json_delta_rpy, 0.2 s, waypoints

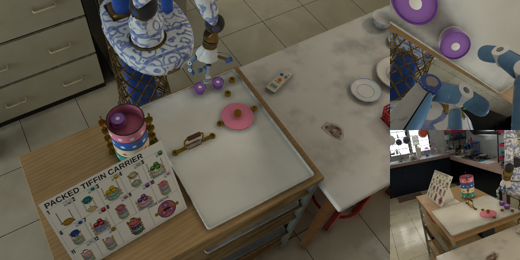R 312 127 98, 6 -23 -97, 25 -94 24, 56, tips 0 29 102, 34 19 147, -34 20 147. Base. Camera 1308 -420 1419, -49 25 -84, 46 89 -1

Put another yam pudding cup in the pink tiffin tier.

{"arm": {"position": {"x": -5.4, "y": 16.5, "z": -30.0}, "rotation": {"roll": 0.5, "pitch": -0.2, "yaw": 2.7}, "thumb": {"thumb_x": 0.0, "thumb_y": 0.1, "thumb_z": -0.1}, "index": {"index_x": 0.7, "index_y": 0.4, "index_z": -0.5}, "middle": {"middle_x": -0.1, "middle_y": 0.1, "middle_z": -0.3}}}
